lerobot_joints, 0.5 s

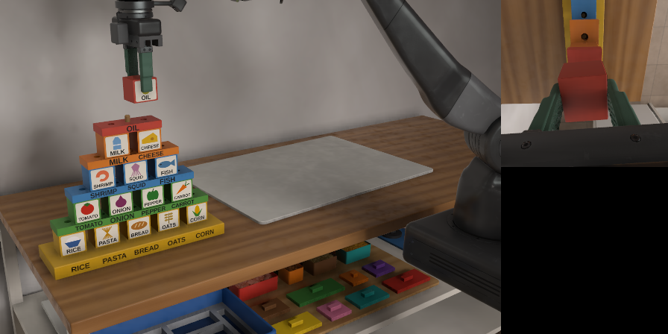R joints -56 54 26 0 100 143, 491 533 333, 0 -1 -100, -100 -7 0, 43. Torso joints 531. Base. Camera -519 956 541, 78 -53 -33, -55 -83 1
{"j1.pos": -56.5, "j2.pos": 54.0, "j3.pos": 26.1, "j4.pos": 0.0, "j5.pos": 100.3, "j6.pos": 142.6, "grip.pos": 39, "t1.pos": 530.6, "forward.pos": 0.0, "left.pos": 0.0, "turn_left.pos": 0.0}

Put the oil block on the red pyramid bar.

{"j1.pos": -57.8, "j2.pos": 58.4, "j3.pos": 19.7, "j4.pos": 0.1, "j5.pos": 101.8, "j6.pos": 147.7, "grip.pos": 30, "t1.pos": 530.6, "forward.pos": 0.0, "left.pos": -0.2, "turn_left.pos": 0.0}
